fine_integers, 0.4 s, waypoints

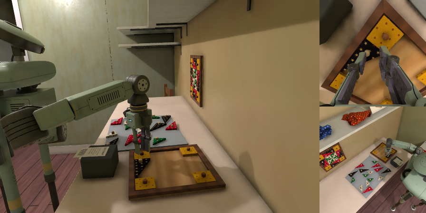R 621 -140 73, 0 0 -100, 73 69 0, 27. Base. Camera 668 -890 426, 4 97 -25, 100 -5 -4
62087,-13997,7298,12436,28847,38,2684,0,0,0

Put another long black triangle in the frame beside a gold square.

51947,-1964,7629,16405,26741,3,3199,-18,7,-1
